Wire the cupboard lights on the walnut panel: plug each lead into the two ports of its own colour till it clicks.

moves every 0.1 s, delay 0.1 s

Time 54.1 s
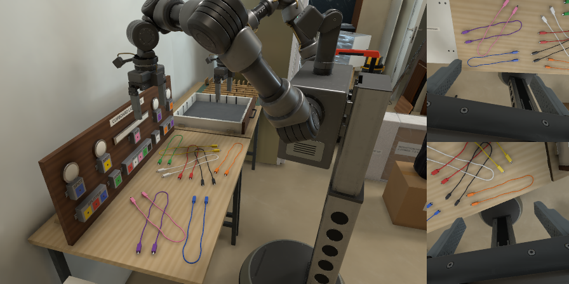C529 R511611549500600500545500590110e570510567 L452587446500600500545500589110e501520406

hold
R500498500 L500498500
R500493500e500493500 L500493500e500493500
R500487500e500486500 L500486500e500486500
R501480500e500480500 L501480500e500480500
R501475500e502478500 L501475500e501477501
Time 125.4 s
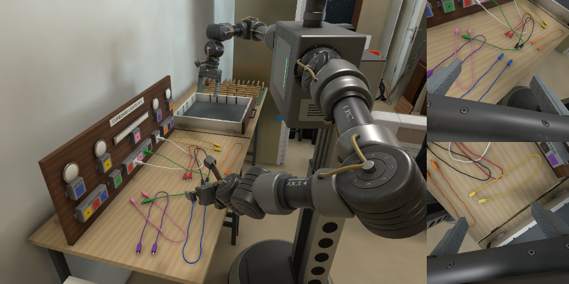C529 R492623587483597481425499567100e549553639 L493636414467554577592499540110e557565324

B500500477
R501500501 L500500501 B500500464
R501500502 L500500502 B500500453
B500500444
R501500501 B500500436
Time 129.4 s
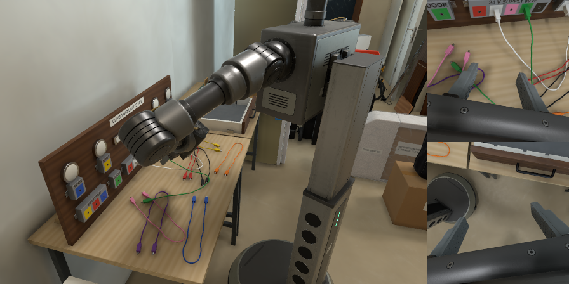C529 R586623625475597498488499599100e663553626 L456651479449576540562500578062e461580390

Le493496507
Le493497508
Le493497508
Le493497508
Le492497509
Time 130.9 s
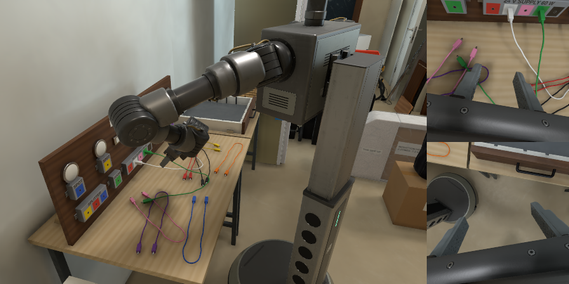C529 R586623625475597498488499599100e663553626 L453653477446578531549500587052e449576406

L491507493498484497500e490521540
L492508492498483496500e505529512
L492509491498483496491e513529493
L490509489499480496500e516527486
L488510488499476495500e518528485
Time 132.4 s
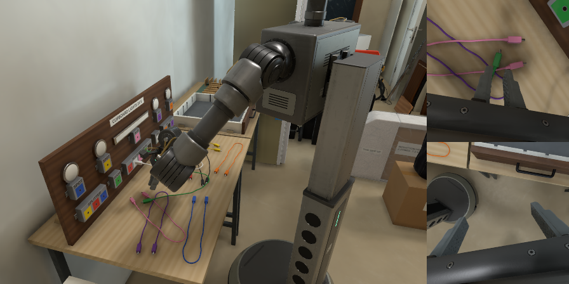C529 R586623625475597498488499599100e663553626 L439674464461591483460500591018e470616412

hold
hold
hold
L499504501500502499511e514512500
L497510498501504497500e530525500
L494517495502505496500e547539507
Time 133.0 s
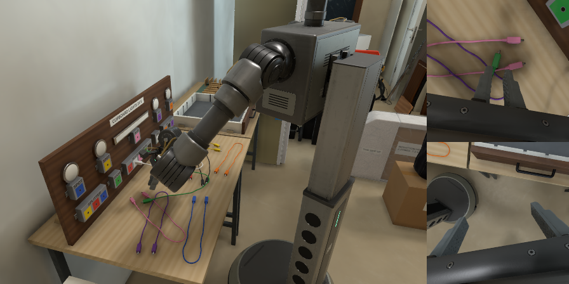C529 R586623625475597498488499599100e663553626 L438674465461591483461500592018e472617411

L491522492502506496500e557545518
L491524492e557543530
L492523493500502499500e552537538
L493519495e544528540
L495517497e536521537
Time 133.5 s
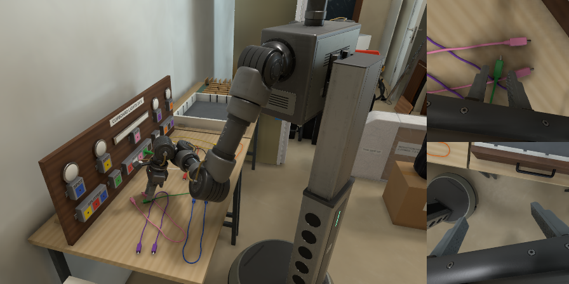C529 R586623625475597498488499599100e663553626 L435684462466593489468500595029e498638422

L496510499e520511522
Le507504509
hold
L499499500500500500471
hold
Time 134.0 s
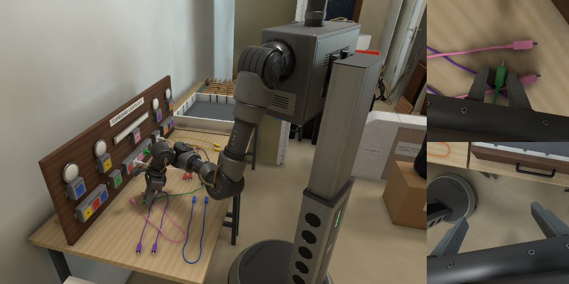C529 R586623625475597498488499599100e663553626 L433689460466593488468500595029e508643431

hold
hold
hold
hold
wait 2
L502493498500501501500
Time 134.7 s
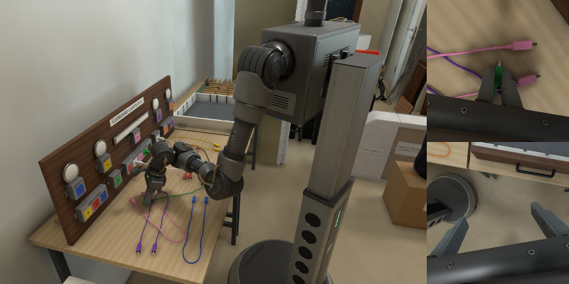C529 R586623625475597498488499599100e663553626 L433689460466593488468500595012e507643431

L503486496499503502500e493490470
L505478492499504503500e490484455
L507474490499505504500e490481452
L507476492499504503500e492482460
L505481494499503502500e493485472
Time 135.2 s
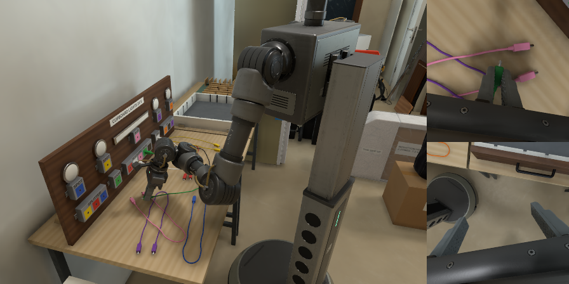C529 R586623625475597498488499599100e663553626 L435681458461591489472500596012e502637415

L503489497500502501500e496492486
hold
hold
hold
L498499493500502500500
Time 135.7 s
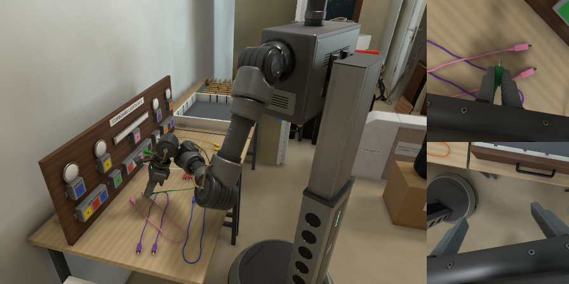C529 R586623625475597498488499599100e663553626 L436676456459591489476500597012e500633408

L497497485500506500500
L496495475500510501500
L495493466500512501500
L495493459499513501500
L494494457498514501500
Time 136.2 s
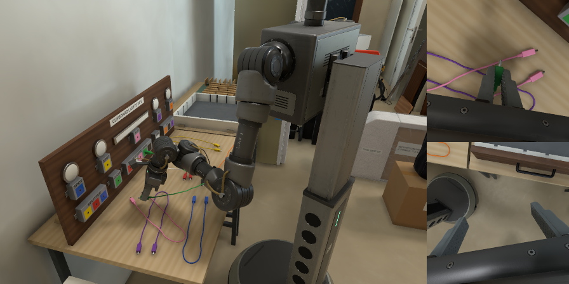C529 R586623625475597498488499599100e663553626 L434673447458591496488499599012e516642418

L494495457498514500500
L494495458499514500500
L494493459499515500500
L493492466499515500500
L491490497499513499500e484496488
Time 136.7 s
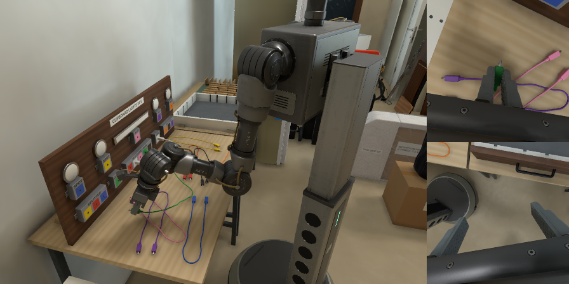C529 R586623625475597498488499599100e663553626 L431670426458590506513500599012e517646444

L489489532499509498500e495498481
L491491557499505497500e501499480
L492492568500502497500e497498483
L492493570501501498500e488496487
L489496567501501498500
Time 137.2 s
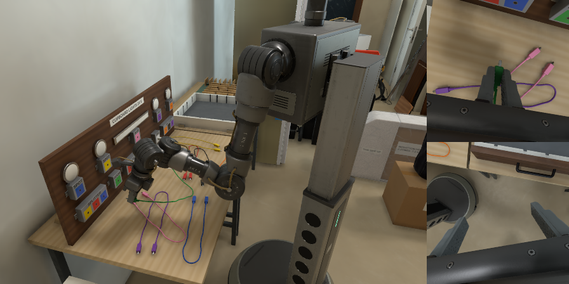C529 R586623625475597498488499599100e663553626 L427666441462592509527501596012e512645435

L480503555
L472510542
L473512527501500500500
L479510514
L488505505
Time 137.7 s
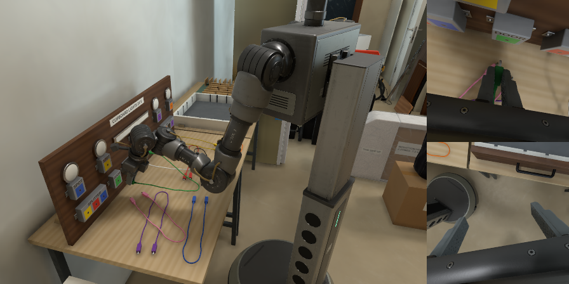C529 R586623625475597498488499599100e663553626 L418669466465593510528500596012e502643444

hold
hold
hold
hold
hold
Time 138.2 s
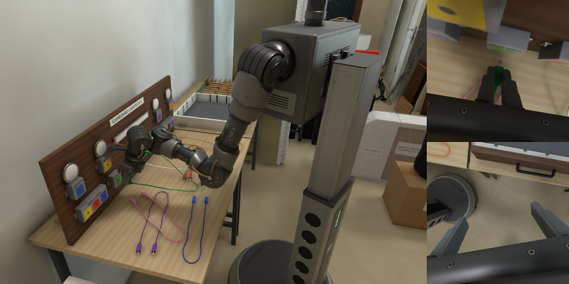C529 R586623625475597498488499599100e663553626 L415670467464593510528500596012e501643448

L497500501500500499500
L494500501
L491500502
L490501503
L489500504
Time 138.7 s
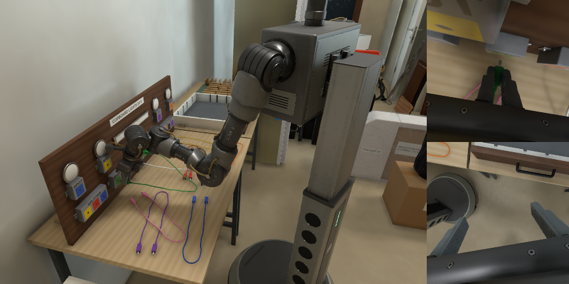C529 R586623625475597498488499599100e663553626 L413670468465593510528500596012e499642450

L488499503
L487499503
L486500504
L489500503500500501500
L490500503
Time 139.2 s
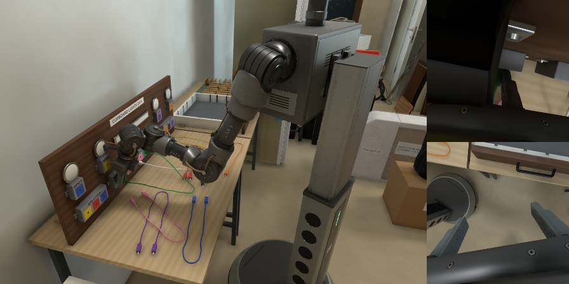C529 R587623625474597498488499599100e663553626 L409670469467594510528500596012e495640453

R497501501
hold
hold
L494500503
L497500502
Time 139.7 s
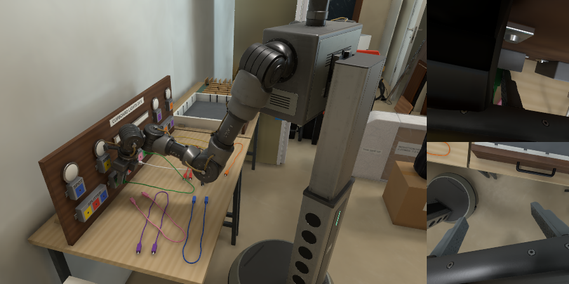C529 R587623625474597498488499599100e664553626 L409670469467594510528500596012e495640453

L500500501
R498500501 L501500500
L502500501
hold
hold
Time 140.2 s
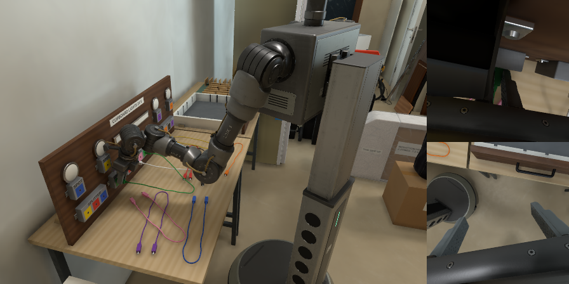C529 R586623625475597498488499599100e664553626 L409670469465593510528500596012e496641452

R500500500 L500500500500500500500
hold
hold
hold
L501500499500500500520
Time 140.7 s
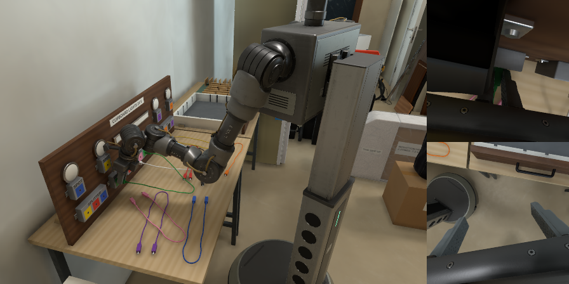C529 R586623625475597498488499599100e664553626 L409670469465593510528501596012e496641452

hold
hold
L500499500
L500499500
L506497498501500501500
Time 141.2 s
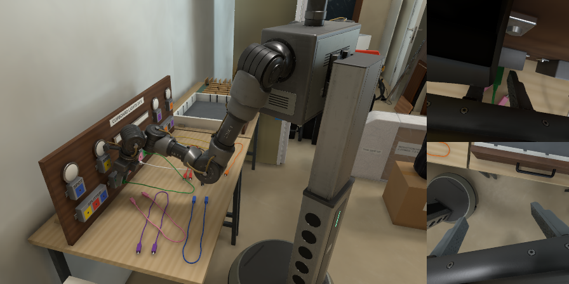C529 R586623625475597498488499599100e663553626 L409670469465593510527501596032e496641452

L513494497502500503500
L524489491502500507500
L532483485502500511500
L534479474503500512500
L531478466503500511500
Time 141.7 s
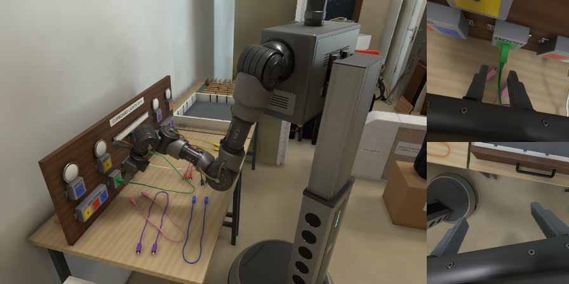C529 R586623625475597498488499599100e663553626 L419664464455588513528500596032e507644447

L528478462503499510500e533505519
L524480462502499509500e521502522
R500500500 L519484469501500507500e511500519
L513489477501500505500e504500511
L507495487501500503500e501500504
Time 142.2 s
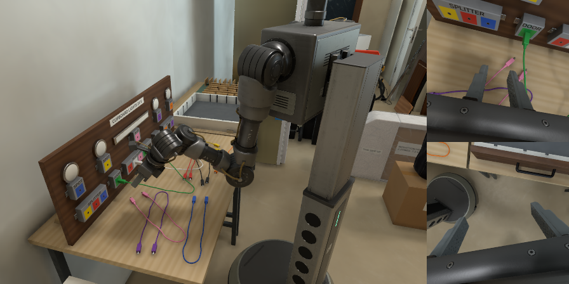C529 R586623625475597498488499599100e664553626 L432654447441579517527500596032e522647455

Le500500501
hold
hold
hold
R499500500 L500500499 B500500502
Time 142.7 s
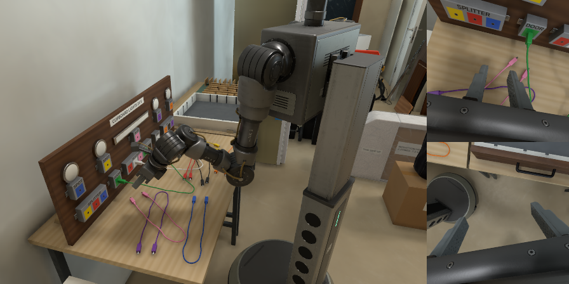C529 R586623625475597498488499599100e664553626 L433653444440578517527500596032e522647456

B500500513
B500500530
L500500499 B500500547
R497499499 L499501498 B500500558
L500501498500499500500 B500500565
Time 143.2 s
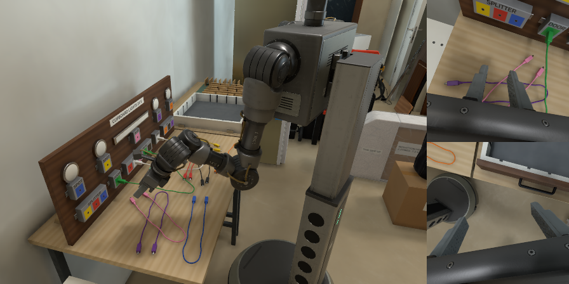C529 R572623625475597495478499598100e652553632 L438653429438578511518500598032e524647451

B500500567
B500500561
L500499500 B500500551
B500500538
B500500521
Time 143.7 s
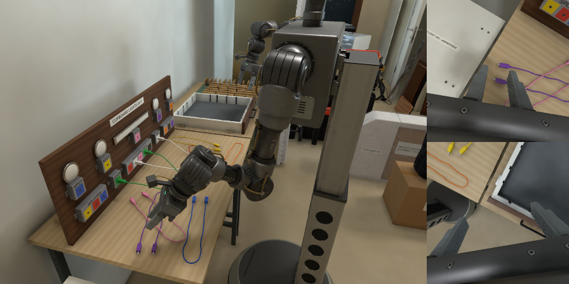C529 R540623617477597490457499590100e616553642 L453653396437578497494500600032e533647437

R502500501 L500500501
L500499502
hold
hold
L500501499500501500500
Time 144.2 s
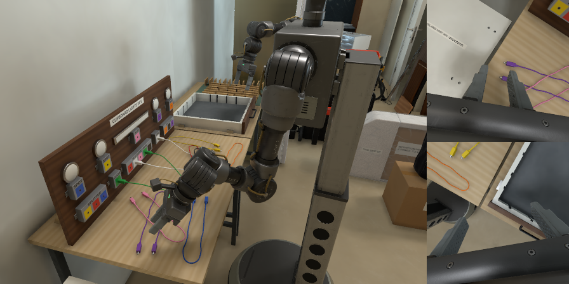C529 R538623616477597489455499589100e610553643 L455653394437578495492500600032e535647435

hold
hold
hold
hold
L499500500
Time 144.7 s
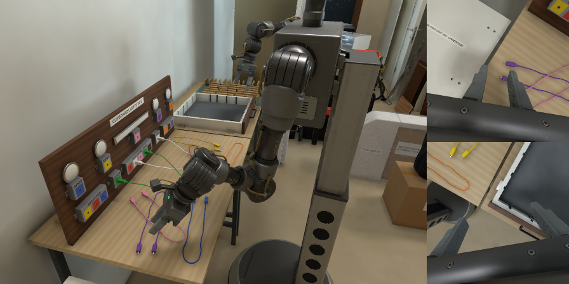C529 R538623616477597489455499589100e610553643 L455653393437578496493500600032e535647435

L497500500500499500500
L494500501
L491500502501498499500
L488499504501497499500
L486499505501496499500
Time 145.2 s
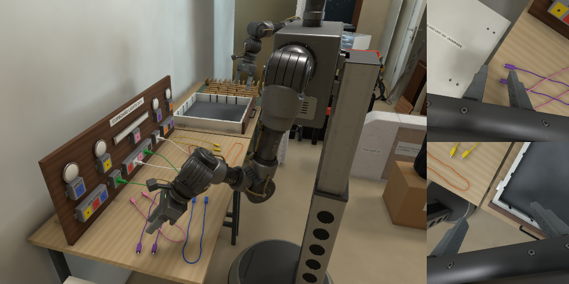C529 R538623616477597489455499589100e610553643 L452653394438578495491499600032e534647434

L483500507501495500500e500500486
L480501509500495500500e500500484
L479501512500494500500e500500483
L478502515501494501500e499499482
L478504518501494502500e498499482
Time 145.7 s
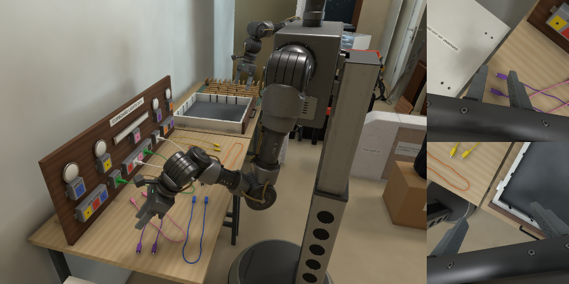C529 R538623616477597489455499589100e610553643 L442654399439579490481499598032e534647426

L478506521501494502500e499498481
L479507524501494503500e501497479
L480508525500495505500e501496476
L482508522497496508500e502494467
L484503514493499513500e504489453
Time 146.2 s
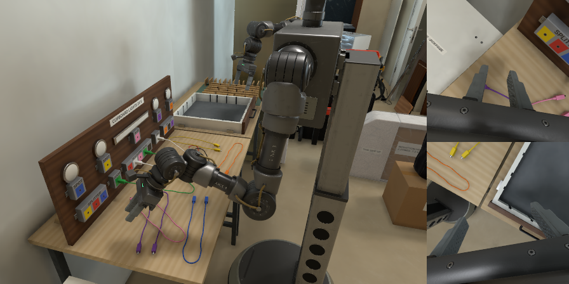C529 R538623616477597489455499589100e610553643 L432658410437575483471497596032e533645413

L489497504489504517500e507483442
L495494500488509518500e507477436
L502495500489513517500e506469433
L509499502491516515500e503463436
L516503504492518512500e500458438
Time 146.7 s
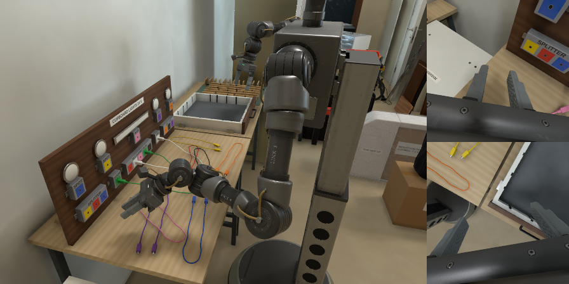C529 R538623616477597489455499589100e610553643 L429657413416551481482507598032e534636385

L522507504494519509500e497455444
L529510503496521506500e495452449
L535513501498521503500e493450455
L539514499499521500500e490450462
L542514497500520497500e488451468
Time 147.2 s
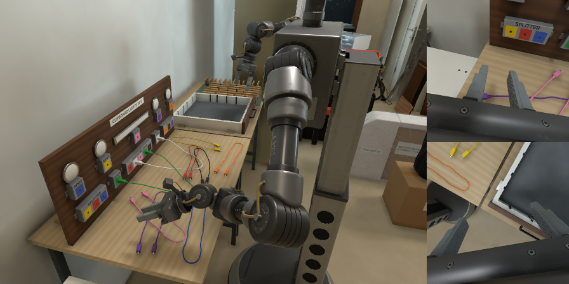C529 R538623616477597489455499589100e610553643 L443662414409539509516514598032e532613357

L543513494501518495500e486454474
L543511491502517493500e486456479
L543509489502515492500e486458483
L541507487502513492500e486464488
L536504487501511492500
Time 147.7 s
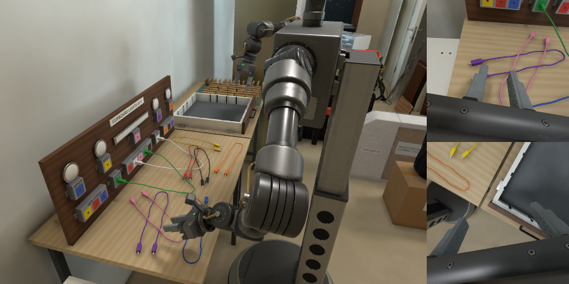C529 R538623616477597489455499589100e610553643 L465668409420548536545509589032e526589344

L531502487501509492500
L526501489501507493500
L521501491501505494500
L514500494500504496500
L508500496500502498500
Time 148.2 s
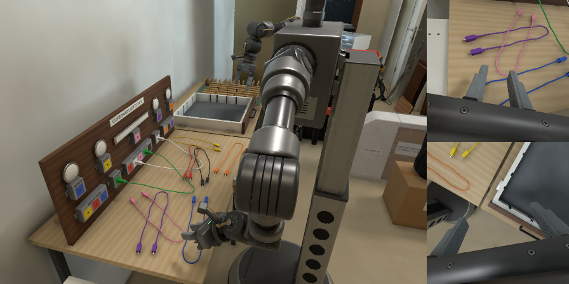C529 R538623616477597489455499589100e610553643 L479668403432557547557501582032e521576341

L503500499500501499500
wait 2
L500500500
hold
L500500500499502499500
L499499501498506497497
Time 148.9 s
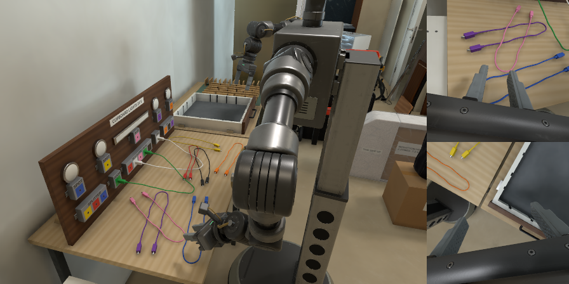C529 R538623616477597489455499589100e610553643 L480668402434557548559500581032e520574341

L496499503495514493500
L494499505492521490497
L492498507488527489500
L492498508484531488497
L492497507482533489500
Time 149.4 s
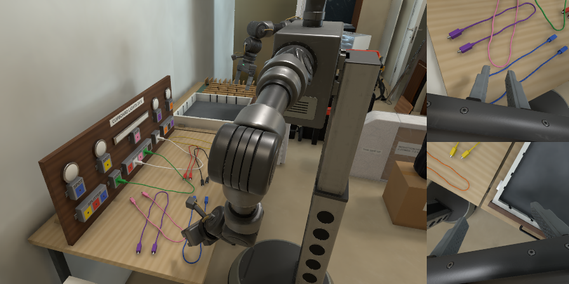C529 R538623616477597489455499589100e610553643 L478668404456570556578500562026e509561343

L492497506481533491500
L493498506481531493497
L492498505482529495500
L493499505482528497500
L494506506484525499500
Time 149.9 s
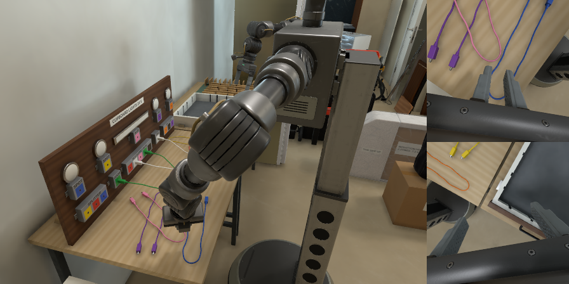C529 R538623616477597489455499589100e610553643 L475667408495590543599500512020e505558345

L495515508487521500500e495559515
L497520508492512500500e494544515
L499520508497505500497
L501513504
hold
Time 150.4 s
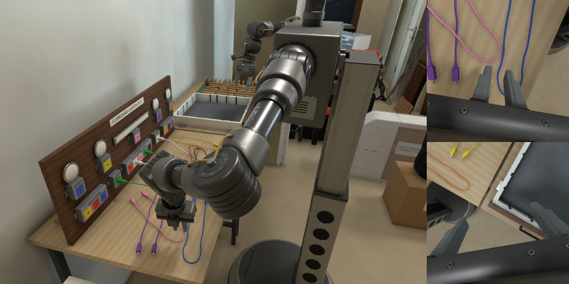C529 R537623616477597489455499589100e610553643 L473674411505597526598499483020e504582350

hold
hold
hold
L500500500
hold
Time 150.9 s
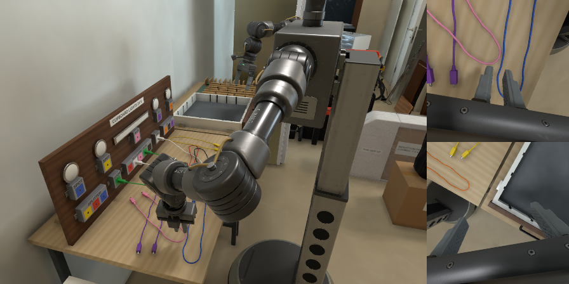C529 R538623616477597489455499589100e610553643 L473675411505597526598499482017e504583350

hold
L499502500500504501500
L498505500500508501500
L497509500500513500500
L496512500500517500500
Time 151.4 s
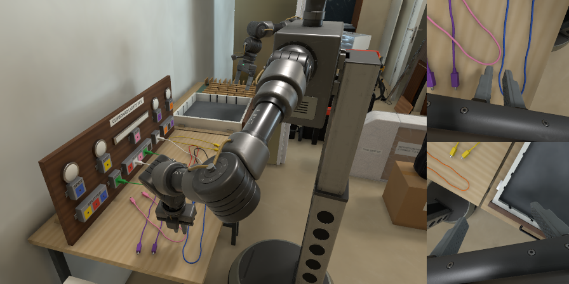C529 R538623616477597489455499589100e610553643 L472676411506597525597500475017e504584351

L496514501500518500500
L497516502500517500500
L499518504500512500500
L502520506499506501500
L504519506
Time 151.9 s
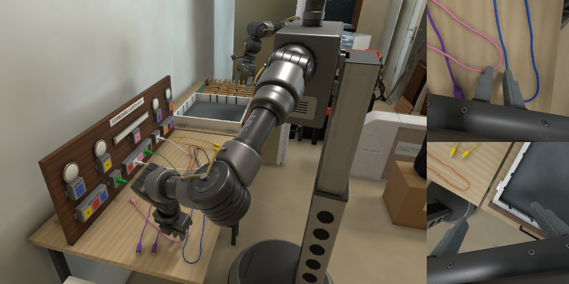C529 R538623616477597489455499589100e610553643 L471685412513596523587500450017e501592356

L503516506
L502509503500500500500
hold
L501503501501500500483
hold
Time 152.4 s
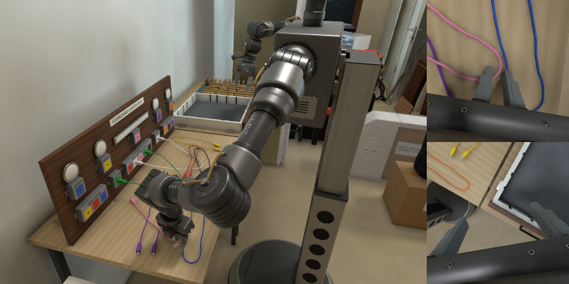C529 R538623616477597489455499589100e610553643 L472689414512597522586500450017e501597359

hold
hold
L499503501500500500500
hold
hold
